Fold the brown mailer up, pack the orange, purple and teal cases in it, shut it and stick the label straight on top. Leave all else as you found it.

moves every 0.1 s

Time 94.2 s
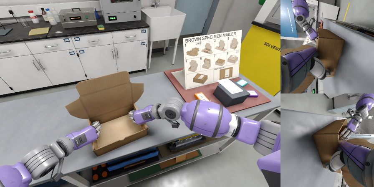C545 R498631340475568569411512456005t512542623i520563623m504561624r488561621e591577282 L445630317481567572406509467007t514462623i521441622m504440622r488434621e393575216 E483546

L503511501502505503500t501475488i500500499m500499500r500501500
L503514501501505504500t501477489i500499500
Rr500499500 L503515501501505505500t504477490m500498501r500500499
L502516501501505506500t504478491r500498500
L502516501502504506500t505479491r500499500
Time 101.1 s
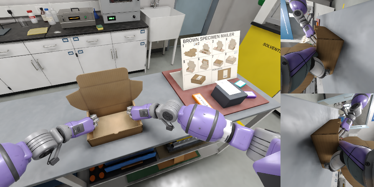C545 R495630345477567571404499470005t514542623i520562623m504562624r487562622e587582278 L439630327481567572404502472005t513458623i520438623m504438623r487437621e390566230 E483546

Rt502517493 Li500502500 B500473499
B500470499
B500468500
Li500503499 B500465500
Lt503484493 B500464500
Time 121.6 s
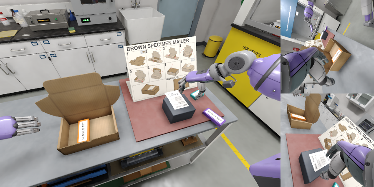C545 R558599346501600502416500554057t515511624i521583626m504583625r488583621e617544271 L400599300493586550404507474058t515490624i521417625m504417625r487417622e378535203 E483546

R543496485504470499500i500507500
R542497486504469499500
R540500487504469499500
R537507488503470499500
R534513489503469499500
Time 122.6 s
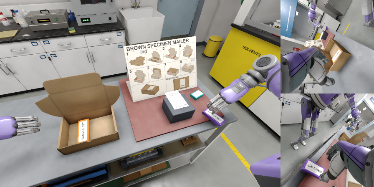C545 R593613337490598515415499448070t515504624i521590626m504590625r488591621e612553275 L400599299493586550404507474058t515490624i521417625m504417625r487417622e378535203 E483546

R504508499500493499500
hold
hold
R499512500t500505500i500498500m500497500r500496500
R500523500t500507500i500496500m500495500r500494500
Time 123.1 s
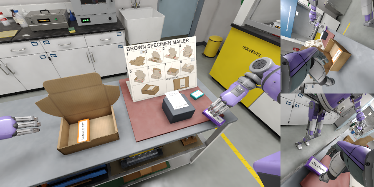C545 R594616336490598514418500443069t515505624i521589626m504589625r488590621e610555277 L400599300493586550404507474058t515490624i521417625m504417625r487417622e378535203 E483546

R500527500
R500526500t500507500i500494500m500493500r500493500
R500523500t500510500i500490500m500489500r500489500
R500519500t500510500i500489500m500488500r500488500
R500511500t500499500i500500499m499500500r500496500
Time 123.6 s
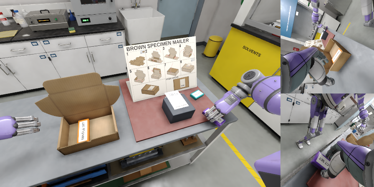C545 R594629336490598514418500443044t515517624i521578626m504576625r488576621e606562279 L400599300493586550404507474058t515490624i521417625m504417625r487417622e378535203 E483546

Rt500503500i500500499m500502500r500499500
Rt501510498i500497499m500501499r500499500
Rt502520496i500488499m500493499r500498500
Ri500490499
Rt501516497i500489499m500494499r500497500
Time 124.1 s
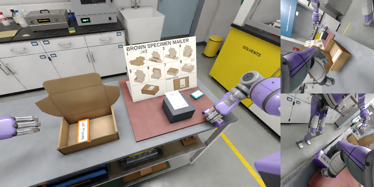C545 R594630336490598514418500443040t516521624i521577625m504576625r487576621e605562279 L400599300493586550404507474058t515490624i521417625m504417625r487417622e378535203 E483546

Rt500517497m500494499
hold
R500497500r500497499
R498484500
R494469500e513483494
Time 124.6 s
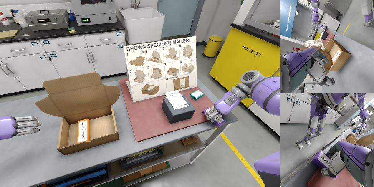C545 R593627336490598514418500443040t516521624i521576625m504575625r487575621e607561278 L400599299493586550404507474058t515490624i521417625m504417625r487417622e378535203 E483546

R481463498500501500500
R466465496500502500500
R453467495500503500500
R447468495500504501500
R444470495500504501500
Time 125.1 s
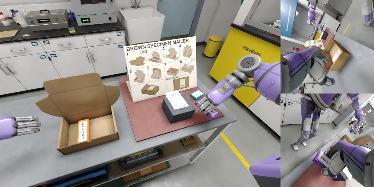C545 R574609334492599515416501446040t516521624i521576625m504575625r487574621e613553274 L400599300493586550404507474058t515490624i521417625m504417625r487417622e378535203 E483546

R443473494500504501500
R441480494500504501500
R439487494500504501500e487513513
R438494495500504501500e482517516
R436498494500504501500
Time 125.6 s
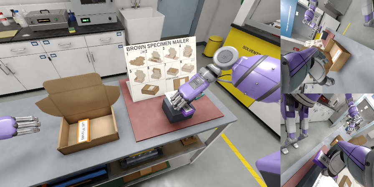C545 R543600331493599515412501452040t516521624i521576625m504575625r487574621e607558279 L400599300493586550404507474058t515490624i521417625m504417625r487417622e378535203 E483546

R437499494500504501500
R436499493500504501500
R436500493500504501500
R436500493500504501500t499517496r501498500
R436500493500503500500
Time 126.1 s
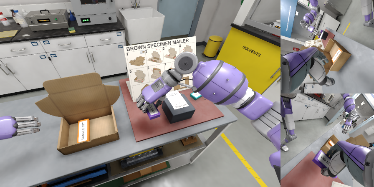C545 R508600327493599515409500459040t516521624i521576625m504575625r487575621e589570290 L400599300493587550404507474058t515490624i521417625m504417625r487417622e378535203 E483546

R437502494501503500500
R437506494501504501500
R437510493500504501500
R440514493500504500500
R440517493500504500500
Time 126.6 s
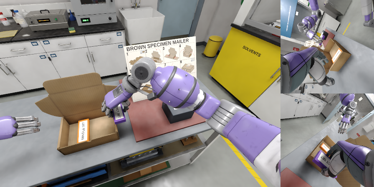C545 R475604323495599516406501465040t515521624i521576625m504575625r488575621e562577298 L400599300493587550404507474058t515490624i521417625m504417625r487417622e378535203 E483546

R443519494501504501500
R449522494501503501500
R469529497
R487537499500501501500
R498542500
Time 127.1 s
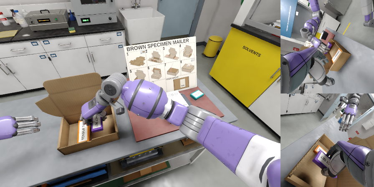C545 R453618321495599516405500470040t515521624i521576625m504575625r488575622e545581295 L400599300493586550404507474058t515490624i521417625m504417625r487417622e378535203 E483546

R501539500
R501532500
R501523500t500513497i499493499m501496499r500498500
R501514500t500504500i500497500m500499500r500499500
Rt500499500i500501500m500501500r500501500
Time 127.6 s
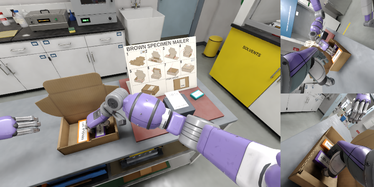C545 R453633321495598516405500470040t515520624i521576625m504576625r488575622e544585291 L400599300493586550404507474058t515490624i521417625m504417625r487417622e378535203 E483546

Rt500499500r500502500
R501501500t500499500i500502500m500502500r500503500
Rt500498500i500503500m500503500r500503500
Rt500494500i500506500m500505500r500505500
Ri500506500
Ri500506500m500502500
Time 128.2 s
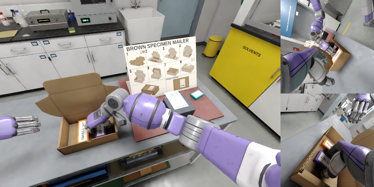C545 R453633321494598516405500470052t515514624i521581625m504581625r488581622e544585291 L400599300493586550404507474058t515490624i521417625m504417625r487417622e378535203 E483546

Ri500505500
hold
R500495500
R500485500i500501500
R499472501i500497500
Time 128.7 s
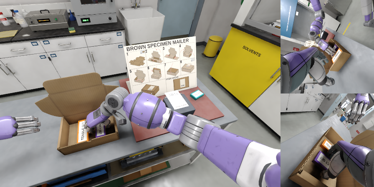C545 R454630321494598516405500470056t515512624i521586625m504581625r488582622e544585292 L400599300493586550404507474058t515490624i521417625m504417625r487417622e378535203 E483546

R499462501t500498500i500497500m500502500r500502500
R506459502500502500500t500493500i500503500m500507500r500507500
R515462506501504500500t500492500i500505500m500508500r500508500
R530468512502509500500t500494500i500505500
R544474518503513500500m500502500r500502500
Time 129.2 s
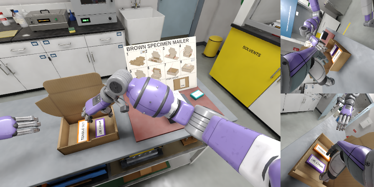C545 R460610324496598519403500476068t515505624i521588625m504589625r488589622e551580296 L400599300493586550404507474058t515490624i521417625m504417625r487417622e378535203 E483546

R554479522504516500500
R557481523505517500500
R557485523504517500500
R557489524504517499500
R558493524504517499500
